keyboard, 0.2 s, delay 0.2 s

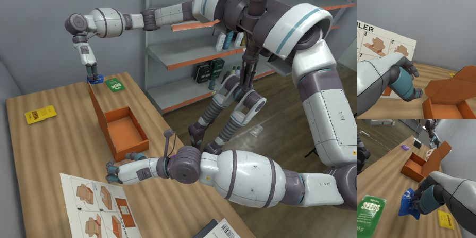R -371 647 850, -1 100 -2, 44 -1 -90, 0, tips 23 49 152, 31 68 154, 8 64 156. L -115 601 334, -52 62 59, 75 -2 67, 39, tips 21 -28 153, 30 -88 154, 5 -88 154. Base. Camera 1562, 10 73 68, 99 -14 0

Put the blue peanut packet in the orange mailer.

R> d24 r5 s21 e9
